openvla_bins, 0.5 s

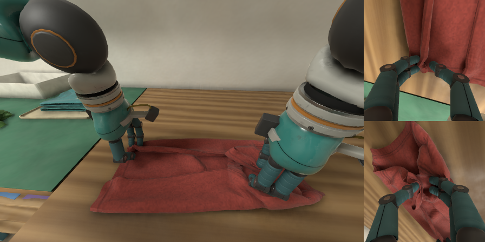R 156 98 237, 6 70 71, -46 66 -60, 20, tips 0 -20 145, 12 17 146, -12 17 146. L -124 69 309, 1 69 72, -1 72 -69, 18, tips 0 18 145, 12 -17 146, -12 -17 146. Base. Head -6 34. Camera 256, 0 -82 -57

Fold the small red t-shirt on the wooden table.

128 128 128 128 128 128 53 128 130 128 128 125 128 128 126 128 128 128 128 128 128 128 28 128 121 126 128 134 127 128 134 127 128 128 128 128 128
